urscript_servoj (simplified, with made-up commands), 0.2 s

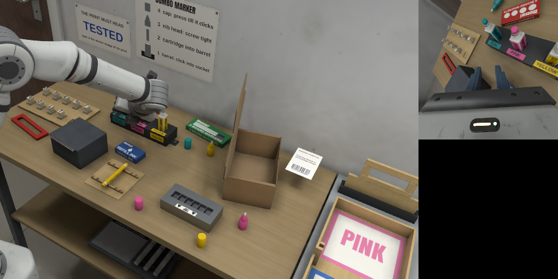R joints 37 22 103 50 67 101, 558 -175 108, 40 59 -70, 38 -81 -46, 29. Torso joints 303. Base. Camera -329 -614 819, 77 15 -63, 26 -96 9
servoj([0.6442, 0.3885, 1.8034, 0.8813, 1.1757, 1.7701])
rq_move(189)
set_torso([0.303])
set_base([0.000, 0.000, 0.0000])

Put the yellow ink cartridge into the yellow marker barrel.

servoj([0.6115, 0.4169, 1.6938, 0.5601, 1.2761, 2.1402])
set_base([0.000, 0.000, -0.0004])
